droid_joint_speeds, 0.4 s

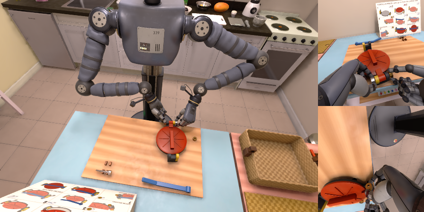R joints 34 22 -92 119 11 -64 -116, 325 100 43, 67 68 -30, -40 -2 -92, 8, tips 16 30 124, 16 63 125, 6 43 73, -10 40 65, -22 39 59. L joints 29 73 -88 133 -18 -39 121, 327 172 47, 3 -50 -86, -100 -5 -1, 5, tips 15 -32 124, 16 -61 124, 7 -44 70, -10 -41 62, -21 -40 56. Torso joints 815. Camera 811 55 770, -64 1 -77, -5 100 5

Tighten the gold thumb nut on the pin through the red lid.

[0.15, -0.05, 0.49, -0.19, 1.54, -0.15, -0.38, 1.00, 0.004, 0.018, -0.003, 0.003, -0.017, -0.005, 0.000, -0.001, -0.006, 0.000, 0.000, -0.006, 0.001, 0.001, -0.006, -0.60, -0.11, 0.11, -0.15, -1.68, -0.35, 0.71, 1.00, 0.000, -0.004, 0.000, 0.001, 0.003, 0.000, 0.000, 0.000, -0.012, 0.000, -0.003, -0.011, 0.000, -0.001, -0.006, -0.002]
